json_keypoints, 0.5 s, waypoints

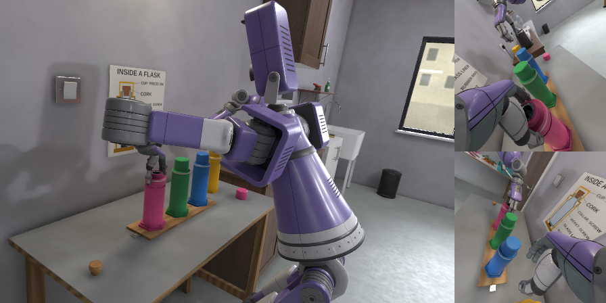R 445 -240 297, 0 0 -100, 54 84 0, 47, tips 15 16 124, 24 78 125, 6 78 125, -10 41 66. L 441 140 195, -1 1 -100, -22 97 1, 65, tips 16 -8 124, 23 -88 125, 6 -87 125, -10 -43 56. Base. Camera -244 869 571, 47 -85 -24, -85 -51 13
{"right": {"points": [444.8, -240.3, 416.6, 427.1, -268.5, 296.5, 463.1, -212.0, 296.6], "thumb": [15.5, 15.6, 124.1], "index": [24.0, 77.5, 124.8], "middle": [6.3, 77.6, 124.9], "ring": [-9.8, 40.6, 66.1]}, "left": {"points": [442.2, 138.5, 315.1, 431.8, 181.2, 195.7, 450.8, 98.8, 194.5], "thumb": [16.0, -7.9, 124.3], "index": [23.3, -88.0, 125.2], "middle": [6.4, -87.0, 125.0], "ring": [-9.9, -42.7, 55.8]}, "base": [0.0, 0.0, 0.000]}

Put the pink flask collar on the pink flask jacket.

{"right": {"points": [445.7, -240.2, 416.4, 428.0, -268.2, 296.4, 463.8, -211.9, 296.4], "thumb": [15.5, 15.4, 124.1], "index": [24.0, 77.7, 124.8], "middle": [6.6, 77.0, 124.9], "ring": [-9.8, 40.7, 65.6]}, "left": {"points": [440.5, 135.9, 310.7, 464.0, 163.4, 191.0, 416.0, 112.5, 190.4], "thumb": [15.9, -29.8, 122.3], "index": [22.2, -76.2, 125.1], "middle": [6.6, -76.7, 124.3], "ring": [-9.9, -42.7, 55.7]}}
